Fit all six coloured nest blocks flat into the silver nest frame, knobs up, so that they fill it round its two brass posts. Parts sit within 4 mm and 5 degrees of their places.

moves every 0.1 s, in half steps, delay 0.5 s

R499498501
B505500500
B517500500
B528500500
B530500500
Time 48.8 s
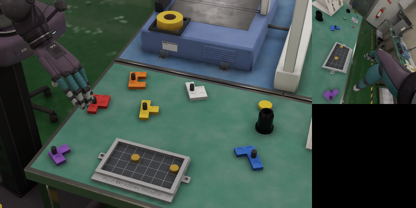C539 R440666471500600500581500442096t515488623i521606624m504606625r487607622l472604602e388561549

B519500500
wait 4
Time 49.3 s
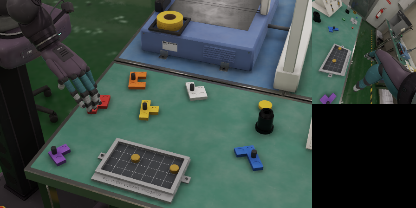C539 R448666465500600500581500442096t515488623i521606624m504606625r487607622l472604602e396561543

hold
hold
hold
hold
hold
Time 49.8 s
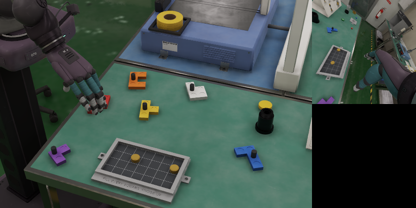C539 R449666465500600500581500442096t515488623i521606624m504606625r487607622l472604602e397561542

Ri501500500r500489501l500498501
Ri502500500m501500500r500458494l502476507
Rm502500500r502436467l506446496
Ri502500500m502500500r503448447l507438468
Rr502475456l504461454
Rl502488462
hold
